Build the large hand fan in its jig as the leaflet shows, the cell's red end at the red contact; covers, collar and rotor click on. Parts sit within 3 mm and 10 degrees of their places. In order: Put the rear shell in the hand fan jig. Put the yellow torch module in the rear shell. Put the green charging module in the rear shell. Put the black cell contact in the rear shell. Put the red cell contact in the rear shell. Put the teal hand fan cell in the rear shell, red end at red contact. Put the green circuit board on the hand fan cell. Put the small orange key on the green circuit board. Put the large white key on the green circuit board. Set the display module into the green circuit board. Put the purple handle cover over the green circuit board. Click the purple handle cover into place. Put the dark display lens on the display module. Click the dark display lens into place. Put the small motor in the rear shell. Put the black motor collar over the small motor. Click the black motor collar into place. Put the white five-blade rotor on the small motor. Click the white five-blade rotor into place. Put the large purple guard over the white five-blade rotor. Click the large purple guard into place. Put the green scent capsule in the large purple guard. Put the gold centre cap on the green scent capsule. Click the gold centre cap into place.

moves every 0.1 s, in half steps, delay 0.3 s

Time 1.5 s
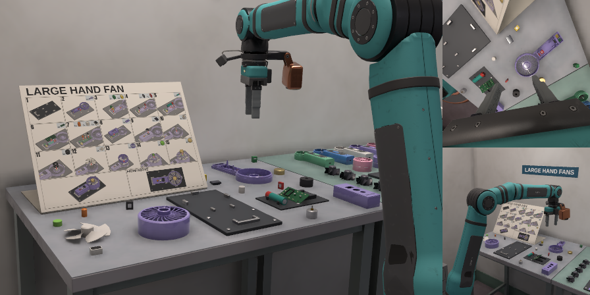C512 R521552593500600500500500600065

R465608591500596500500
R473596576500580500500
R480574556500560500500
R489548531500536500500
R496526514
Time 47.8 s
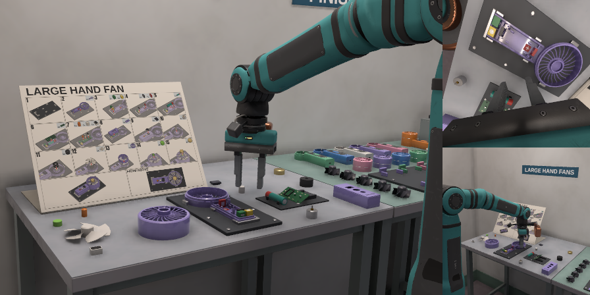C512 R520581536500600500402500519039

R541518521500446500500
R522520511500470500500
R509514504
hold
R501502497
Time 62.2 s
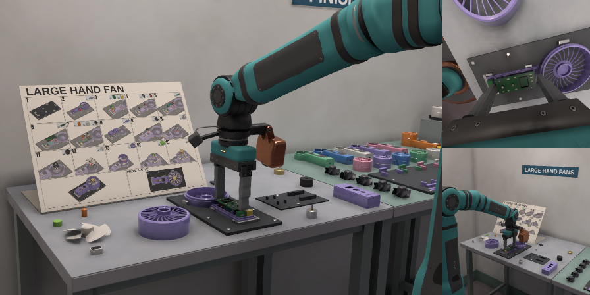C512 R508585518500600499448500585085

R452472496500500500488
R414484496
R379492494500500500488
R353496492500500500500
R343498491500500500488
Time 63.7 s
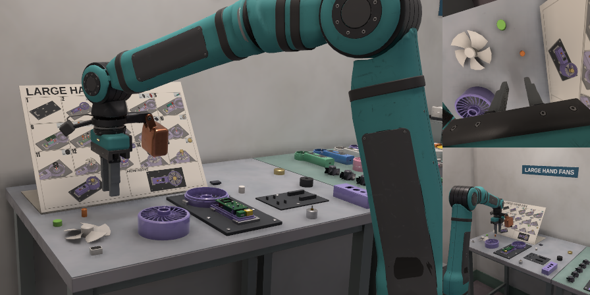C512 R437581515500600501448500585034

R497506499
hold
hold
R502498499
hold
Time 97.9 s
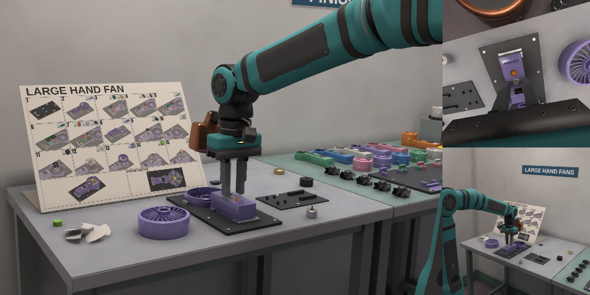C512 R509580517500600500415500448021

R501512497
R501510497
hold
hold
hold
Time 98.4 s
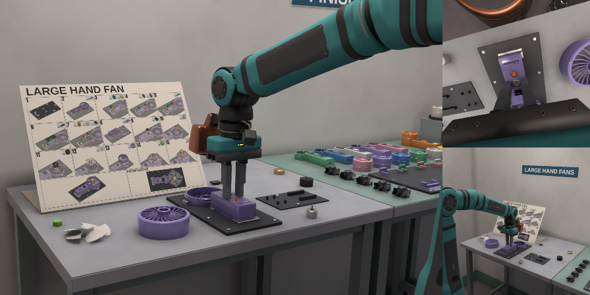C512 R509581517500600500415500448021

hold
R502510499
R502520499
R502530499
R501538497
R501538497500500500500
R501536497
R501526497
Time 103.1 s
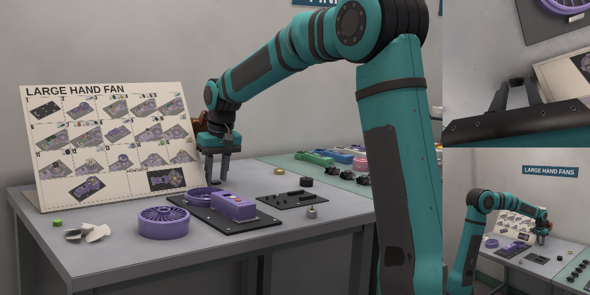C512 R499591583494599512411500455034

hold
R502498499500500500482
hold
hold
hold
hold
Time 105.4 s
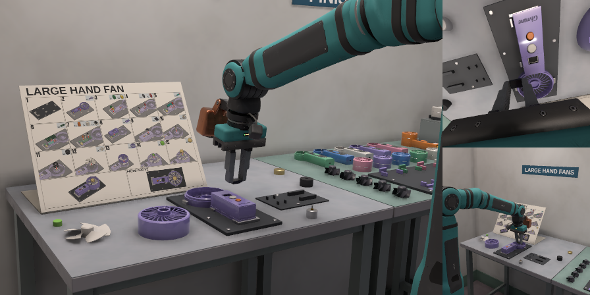C512 R509577531494599513414501449024

R498504492
hold
hold
hold
hold
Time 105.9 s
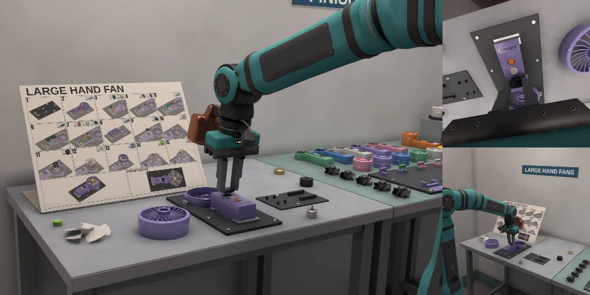C512 R506579522493599512415500448024

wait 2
R501500497
hold
R501502497
R501504497
R502506499
R502506499
R502504499
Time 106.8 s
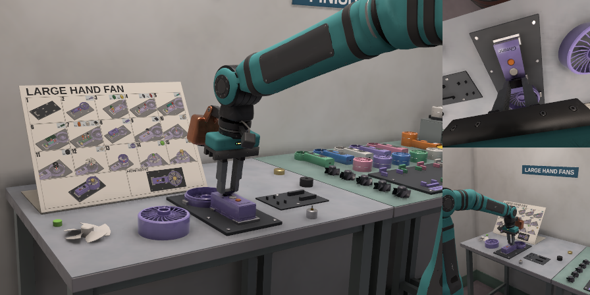C512 R506580522493599512415500448024

hold
hold
R499500498500500500510
R500500500500500500506
hold
R502498499
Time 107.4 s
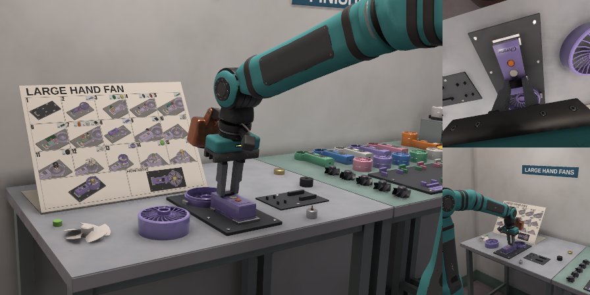C512 R506581522493599512415500448024

R503492496494500497500
R503486496480500488500
R502482499476500485500
R500486500483500489500
hold
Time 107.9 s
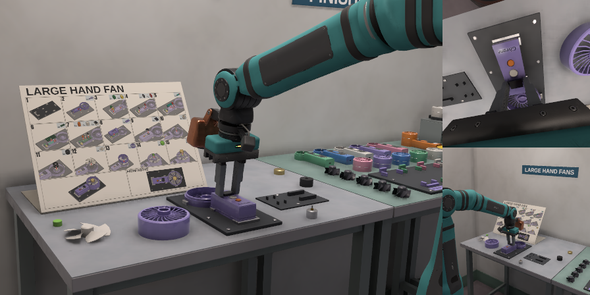C512 R506580522494599510415500448030

hold
R501496497
R502498499500500500481
hold
hold
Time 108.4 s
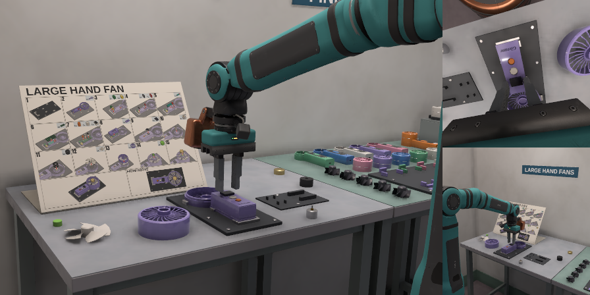C512 R506579522500600500415500448030

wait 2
R501504497
R501510497
R501520497
R502524499
R502530499
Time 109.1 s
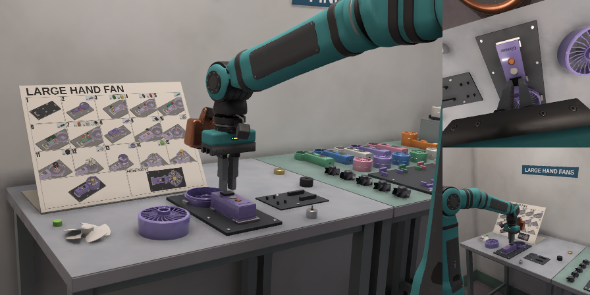C512 R506579522500600500415500448011

R502538499
R502540499
R502536499
R502526499
R502514499
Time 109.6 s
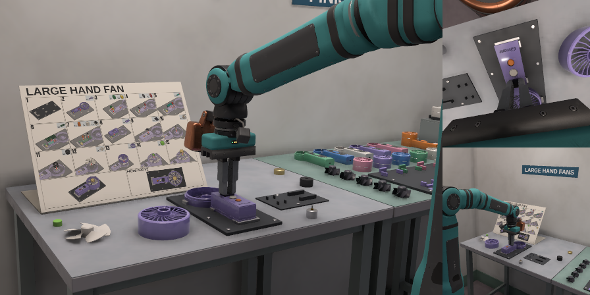C512 R506580522499600501415500448011

R502506499
R502500499
hold
R502500499500500500500
hold
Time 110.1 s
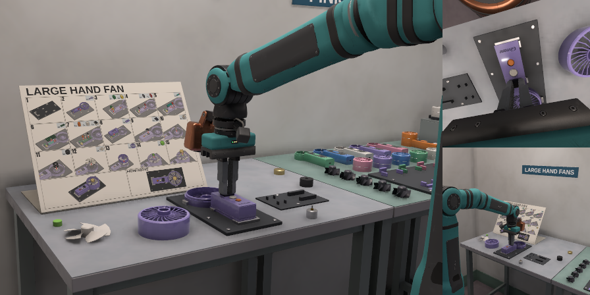C512 R506580522500600500415500448011

hold
R504488498
R511478499500500500507
R533474498
R560478497500500500510
R593486496
R622492494500500500510
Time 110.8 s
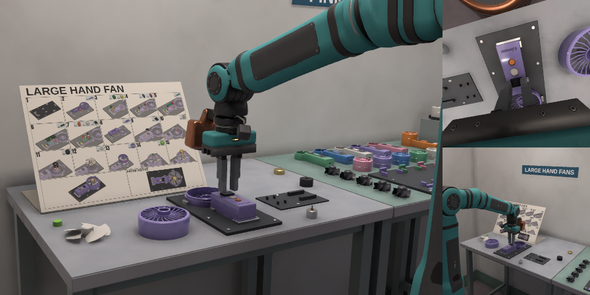C512 R506579522500600500415500448018

R639496494
R647500494502500499507
R642506494
R629512495
R599522495
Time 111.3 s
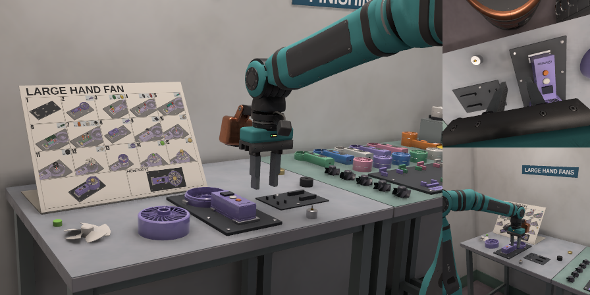C512 R532577521499600500415499448046

R569528497
R538526498
R518516500
R505508497
hold
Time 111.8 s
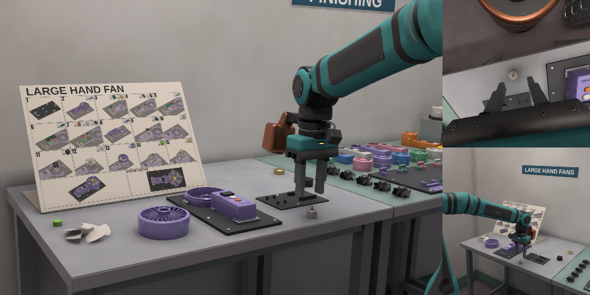C512 R551581521499600500415500448046

R499500498500500500500
hold
hold
hold
hold
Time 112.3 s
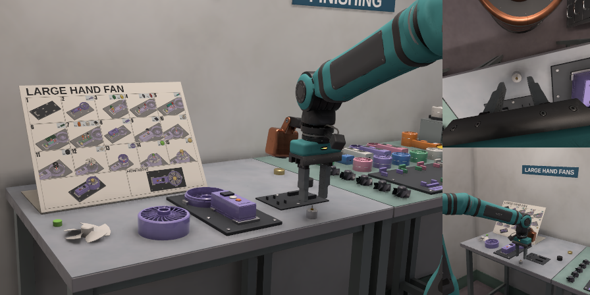C512 R552583521500600500415500448046

R501504497500500500492
R501514497500500500487
R501526497
R501534497
R501534497
R501526497
R499514498
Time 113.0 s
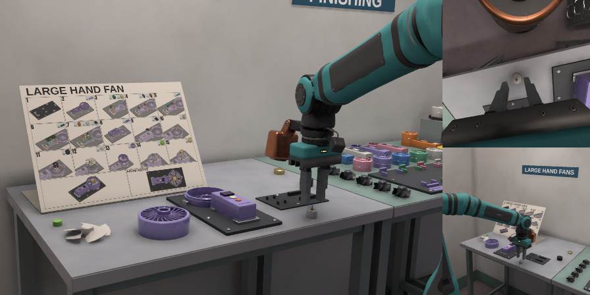C512 R552586521500600500415500448033

R499506498
hold
hold
R502498499500500500481
hold
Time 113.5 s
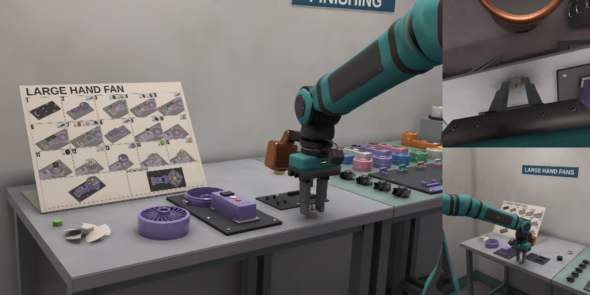C512 R552590520500600500415500448033

hold
hold
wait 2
R494484501
R482466505
R455438513
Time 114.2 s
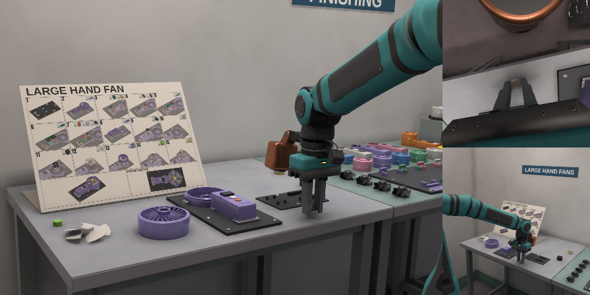C512 R553590520500600500415500448022

R426422523
R394428534
R371448544
R357470547
R354486549
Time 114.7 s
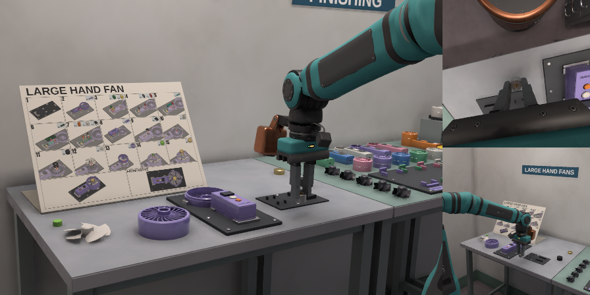C512 R544580523500600500415500448022

R354496549
R357502547
R371518542
R390532536
R423544525
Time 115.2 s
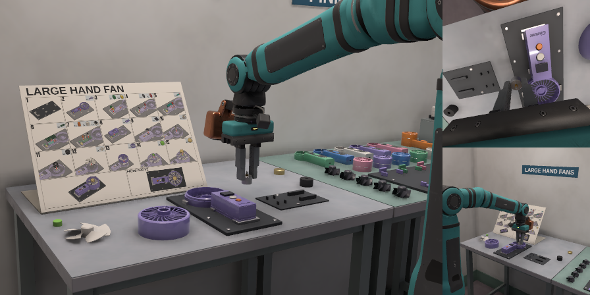C512 R514575534501600500415501448022

R456542515
R482532505
R496518500
hold
hold
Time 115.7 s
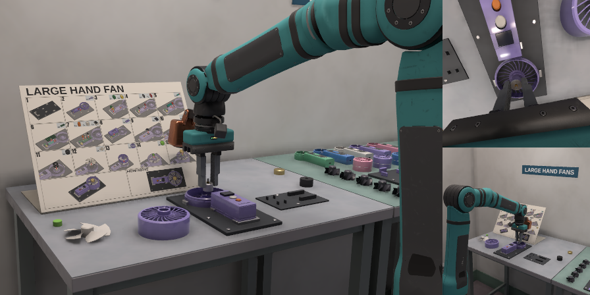C512 R494583540500600500415500448022

R502500499
hold
hold
hold
hold
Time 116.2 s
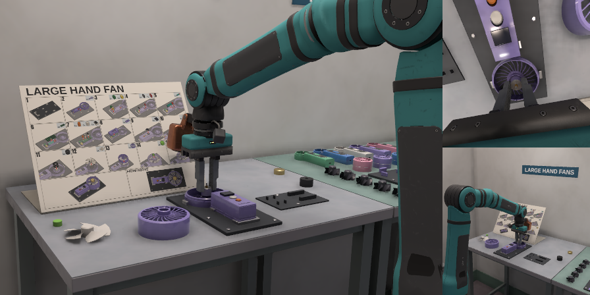C512 R494585540500600500415500448022

hold
R504498500
R504500500
R504504500
R502506499
R502508499
R502508499
R502508499
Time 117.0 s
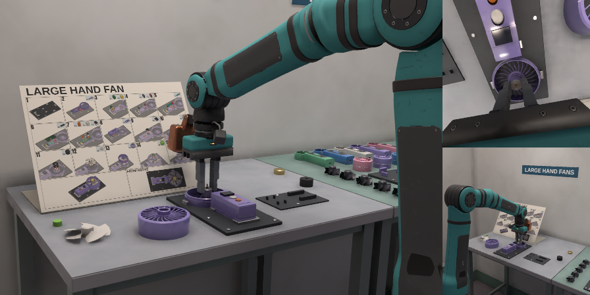C512 R494586540500600500415500448022

hold
hold
hold
hold
R501498497500500500510
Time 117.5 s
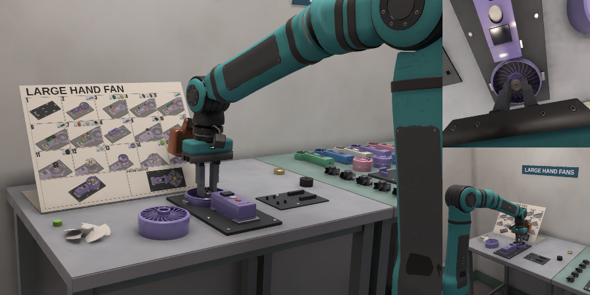C512 R494588541500600500415500448022

R501498497500500500507
hold
hold
R504488498
R504470498
R511456503
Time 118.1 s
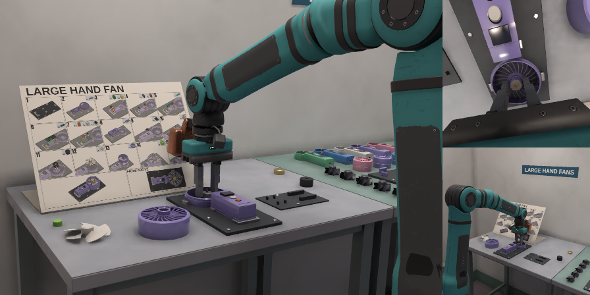C512 R494588540500600500415500448029

R524450515
R552460533500500500509
R584476555
R614490573500500500514
R629496585
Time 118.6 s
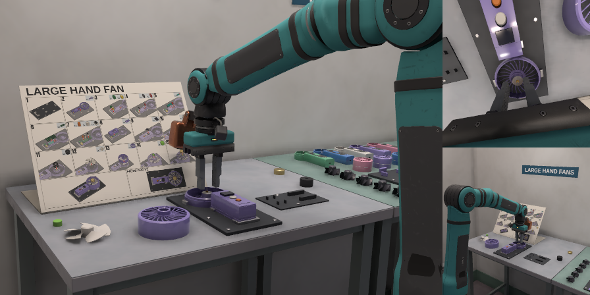C512 R496582541500600500415500448029

R638496589500500500507
R642498592
R643498594502500499506
R643498594
R639498591
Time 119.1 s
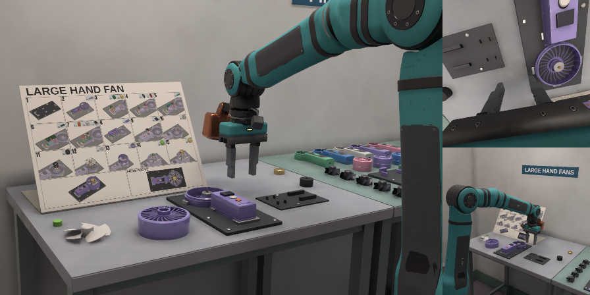C512 R518579557499600499415499448052

R636504588
R616512576
R587526556
R555528534
R526522515
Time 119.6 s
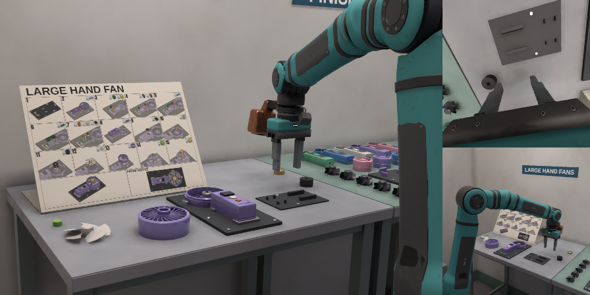C512 R548579577499600500415499448058

R509512504
hold
R499500498
hold
hold
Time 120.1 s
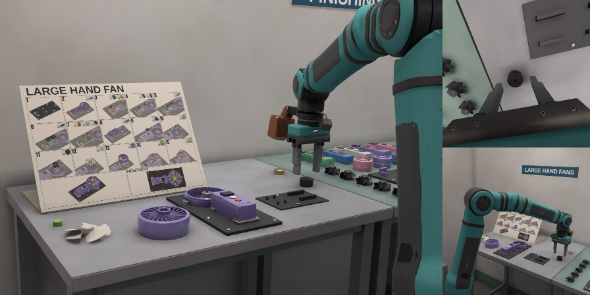C512 R560584585500600500415500448058

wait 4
R502506499500500500492
R503512501500500500487
R503522501
R503524501
R502522499
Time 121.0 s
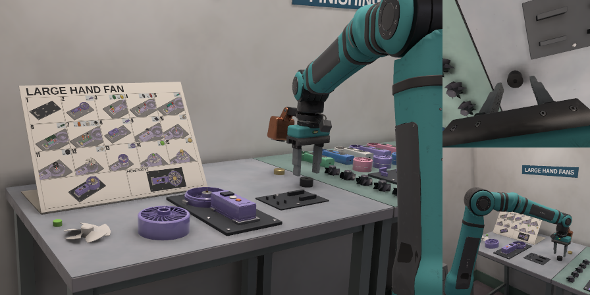C512 R560585585500600500415500448046

R502518499
hold
R499506498
hold
R499500498500500500481
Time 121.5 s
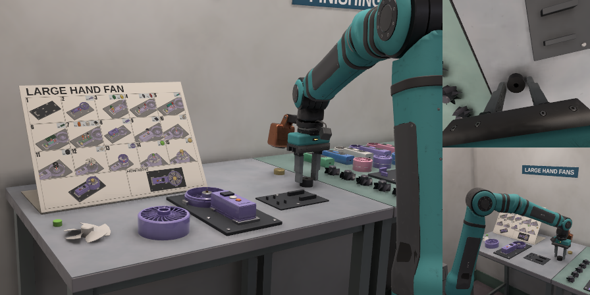C512 R560590585500600500415500448045

hold
hold
hold
hold
hold
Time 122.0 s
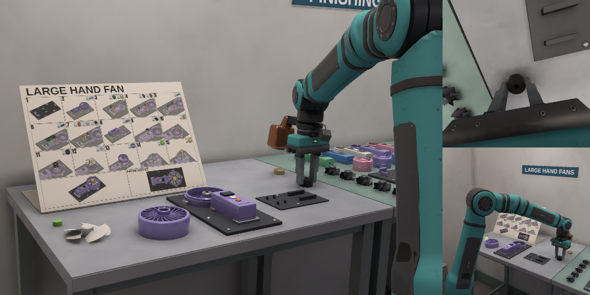C512 R560591585500600500415500448035

R494482494
R486464487
R463440472
R435426455
R406436435
R386456423
R375480415
R371492412
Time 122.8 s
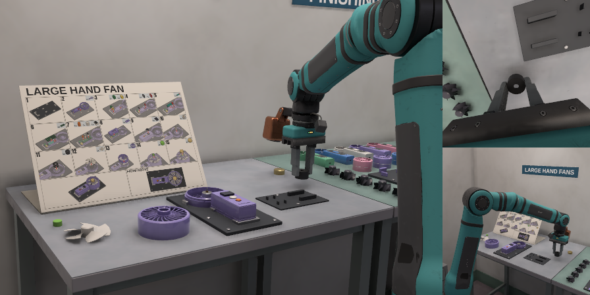C512 R553581580500600500415500448035

R373496411
R373498411
R373498411
R371498412
R378498416
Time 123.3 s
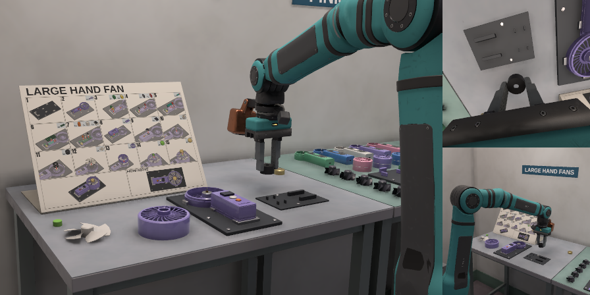C512 R526578562501600500415501448035

R389500423
R413504440
R442508459
R470510478
R488508490
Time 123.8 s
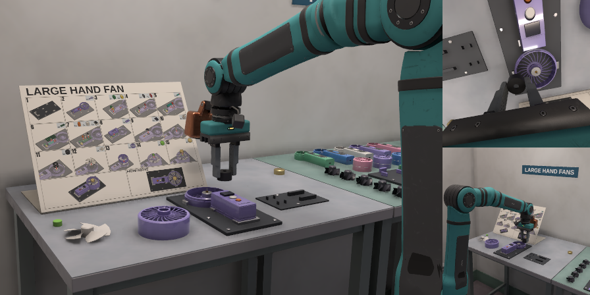C512 R500578544501600500415501447035

R498504496
hold
hold
R502498499
hold
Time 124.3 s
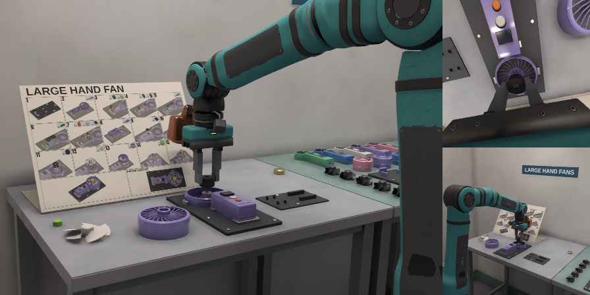C512 R494580541500600500415500448035

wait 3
R502500499
R502502499
R502504499
R504508498
R503514496
R503518496
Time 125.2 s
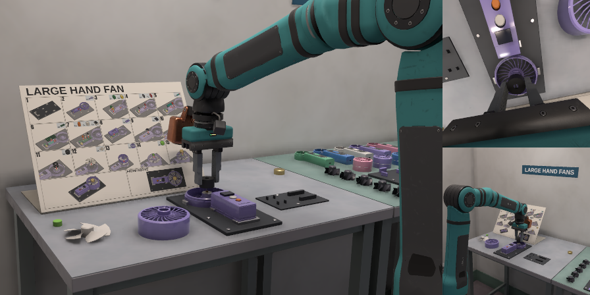C512 R494581541500600500415500448035

R502518499
R502518499
R502518499
R502514499
R502512499
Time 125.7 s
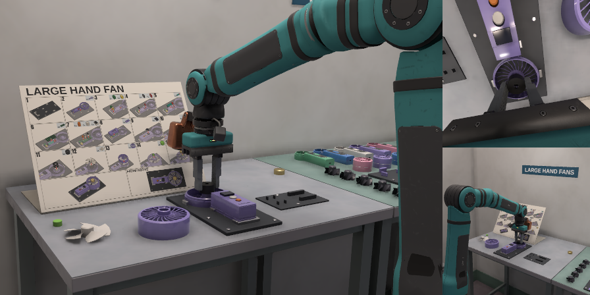C512 R494584541500600500415500448035

R502510499
R502508499
R502504499
hold
hold
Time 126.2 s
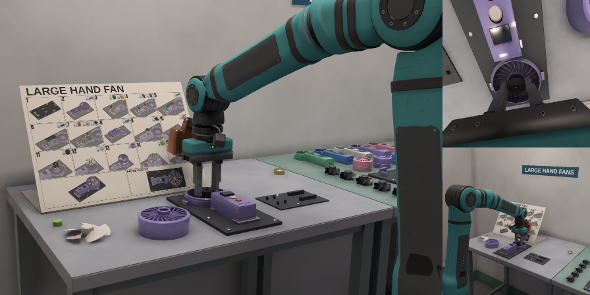C512 R494588541500600500415500448035

R502500499500500500510
R502500499500500500509
hold
hold
R503492496
R503484496
